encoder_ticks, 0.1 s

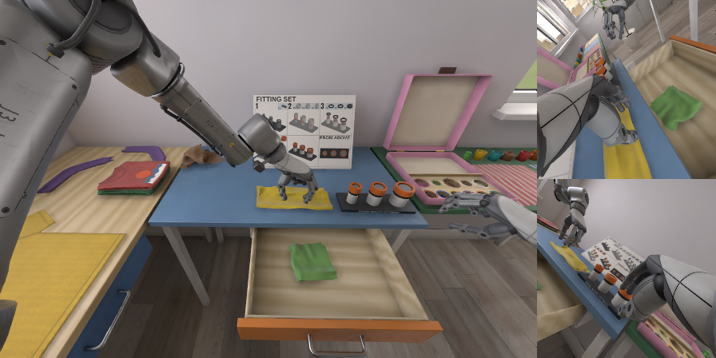R joints -67 96 48 111 -160 -23 -110, 479 -472 862, 56 32 -77, 66 38 64, 28, tips 15 29 134, 26 73 135, 6 73 136, -11 44 71. L joints 124 27 -141 99 40 25 66, 582 -84 837, 0 0 -100, 2 100 0, 48, tips 13 -19 134, 25 -82 135, 6 -83 135, -11 -43 72. Torso joints 545. Base. Head 0 38. Camera 140 -3 1256, 79 0 -62, 0 -100 0
1287,3136,2590,3310,223,1789,793,28,15,29,134,26,73,135,6,73,136,-11,44,71,3461,2354,446,3177,2504,2337,2804,48,13,-19,134,25,-82,135,6,-83,135,-11,-43,72,545,0,0,2048,2049,2481

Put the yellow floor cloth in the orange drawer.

1283,3136,2595,3311,222,1789,796,28,15,30,134,26,74,135,6,73,135,-11,44,71,3415,2328,438,3031,2415,2423,2887,48,13,-19,134,25,-82,135,6,-83,135,-11,-43,72,544,0,0,2048,2048,2481
